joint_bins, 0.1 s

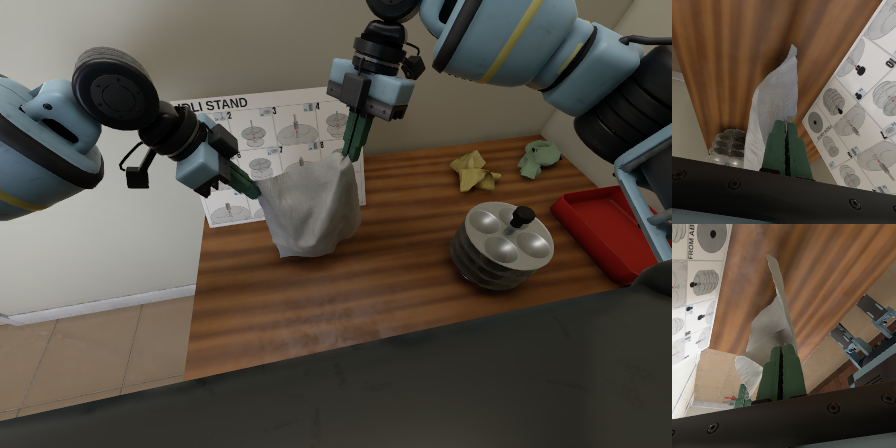R joints 112 30 -77 87 110 -97 -68, 494 -107 287, -21 27 -94, -79 -62 0, 2. L joints 99 35 -70 103 92 -79 -20, 493 65 237, 5 -46 -89, 100 8 2, 2. Torso joints 456. Base. Camera 156 -14 563, 58 -12 -80, -20 -98 0

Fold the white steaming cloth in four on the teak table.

126 128 127 129 126 130 129 0 133 127 127 127 130 119 127 10 128 128 128 128
